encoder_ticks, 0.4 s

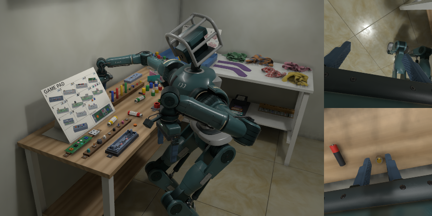R joints 103 85 -110 75 -87 84 -145, 385 -606 33, 0 1 -100, 72 70 1, 31. L joints 147 80 -120 105 -74 113 -155, 352 432 237, 0 0 -100, 0 -100 0, 110. Torso joints 255. Base. Camera 718 1233 838, -35 -83 -44, -93 37 5
3220,3017,799,2905,1063,3002,404,31,3720,2962,682,3241,1203,3334,288,110,255,0,0,2048

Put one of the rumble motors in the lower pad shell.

3215,3016,797,2905,1063,2993,404,31,3720,2962,682,3241,1203,3334,288,110,255,0,0,2048
